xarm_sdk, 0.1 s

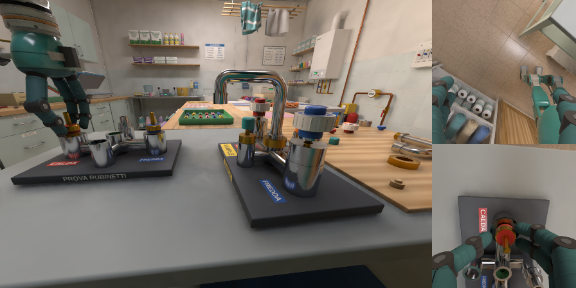R 586 -11 943, 4 -1 -100, 90 -44 4, 30, tips 0 -24 145, 12 23 146, -12 23 147. L 301 380 1116, 0 0 -100, 0 -100 0, 126, tips 0 75 145, 12 -74 147, -12 -74 147. Base. Head -38 20. Camera 176 -57 1009, 74 -58 -34, -62 -79 0
right.set_servo_cartesian([586.4, -11.1, 943.5, 177.8, -0.3, 63.9])
right.set_gripper_position(202)
right.move_thumb(0.0, -24.4, 145.1)
right.move_index(11.5, 22.6, 146.1)
right.move_middle(-11.5, 22.8, 146.7)
left.set_servo_cartesian([300.9, 380.0, 1116.3, -179.9, -0.2, -0.1])
left.set_gripper_position(850)
left.move_thumb(0.0, 75.1, 145.4)
left.move_index(11.5, -74.0, 146.6)
left.move_middle(-11.5, -74.0, 146.6)
base.move(0.0, 0.0, 0.0)
head.move(-38.1, 20.0)

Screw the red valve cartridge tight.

right.set_servo_cartesian([586.1, -11.4, 943.5, 177.8, -0.3, 92.9])
right.set_gripper_position(203)
right.move_thumb(0.0, -24.5, 145.1)
right.move_index(11.5, 22.1, 146.1)
right.move_middle(-11.5, 22.2, 146.6)
left.set_servo_cartesian([300.9, 380.1, 1116.3, -179.8, -0.2, -0.1])
head.move(-37.9, 19.9)
